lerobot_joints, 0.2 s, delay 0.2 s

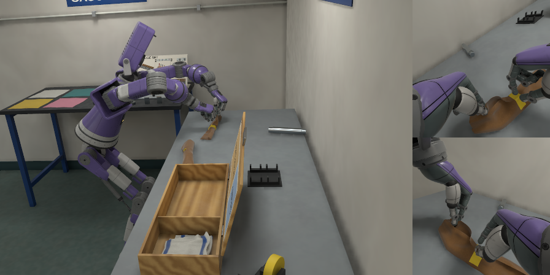R joints 145 28 -125 116 -137 48 -59, 552 4 924, 12 34 -93, 99 -1 12, 0, tips 15 38 122, 16 57 123, 6 43 73, -10 40 64. L joints 127 40 -97 92 86 -56 39, 591 86 932, -19 -15 -97, -93 34 14, 0, tips 15 -40 126, 16 -53 126, 6 -45 63, -11 -43 56. Torso joints 361. Base. Camera 795 -2041 1628, -12 92 -37, 99 11 -6
{"right_j1.pos": 144.9, "right_j2.pos": 27.9, "right_j3.pos": -124.8, "right_j4.pos": 115.7, "right_j5.pos": -137.2, "right_j6.pos": 48.0, "right_j7.pos": -59.3, "right_grip.pos": 0, "right_thumb_x.pos": 15.5, "right_thumb_y.pos": 37.9, "right_thumb_z.pos": 122.4, "right_index_x.pos": 16.2, "right_index_y.pos": 57.3, "right_index_z.pos": 123.3, "right_middle_x.pos": 6.4, "right_middle_y.pos": 43.3, "right_middle_z.pos": 73.0, "right_ring_x.pos": -9.9, "right_ring_y.pos": 40.4, "right_ring_z.pos": 64.5, "left_j1.pos": 127.1, "left_j2.pos": 40.1, "left_j3.pos": -96.9, "left_j4.pos": 92.0, "left_j5.pos": 86.3, "left_j6.pos": -56.5, "left_j7.pos": 39.0, "left_grip.pos": 0, "left_thumb_x.pos": 14.8, "left_thumb_y.pos": -40.4, "left_thumb_z.pos": 125.9, "left_index_x.pos": 16.4, "left_index_y.pos": -52.6, "left_index_z.pos": 126.0, "left_middle_x.pos": 6.2, "left_middle_y.pos": -44.9, "left_middle_z.pos": 62.6, "left_ring_x.pos": -10.7, "left_ring_y.pos": -42.8, "left_ring_z.pos": 55.6, "t1.pos": 361.0, "forward.pos": 0.0, "left.pos": 0.0, "turn_left.pos": 0.0}

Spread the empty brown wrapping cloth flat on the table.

{"right_j1.pos": 145.5, "right_j2.pos": 28.8, "right_j3.pos": -124.5, "right_j4.pos": 117.9, "right_j5.pos": -132.1, "right_j6.pos": 52.0, "right_j7.pos": -62.5, "right_grip.pos": 8, "right_thumb_x.pos": 15.2, "right_thumb_y.pos": 31.5, "right_thumb_z.pos": 124.0, "right_index_x.pos": 14.8, "right_index_y.pos": 62.9, "right_index_z.pos": 125.1, "right_middle_x.pos": 6.4, "right_middle_y.pos": 43.4, "right_middle_z.pos": 74.6, "right_ring_x.pos": -9.9, "right_ring_y.pos": 40.4, "right_ring_z.pos": 65.8, "left_j1.pos": 127.0, "left_j2.pos": 40.1, "left_j3.pos": -96.9, "left_j4.pos": 92.0, "left_j5.pos": 86.2, "left_j6.pos": -56.4, "left_j7.pos": 39.0, "left_grip.pos": 0, "left_thumb_x.pos": 19.0, "left_thumb_y.pos": -77.7, "left_thumb_z.pos": 108.1, "left_index_x.pos": 23.8, "left_index_y.pos": -17.9, "left_index_z.pos": 107.1, "left_middle_x.pos": 6.2, "left_middle_y.pos": -44.9, "left_middle_z.pos": 62.5, "left_ring_x.pos": -10.7, "left_ring_y.pos": -42.9, "left_ring_z.pos": 55.6, "t1.pos": 361.6, "forward.pos": 0.0, "left.pos": -0.1, "turn_left.pos": 0.0}
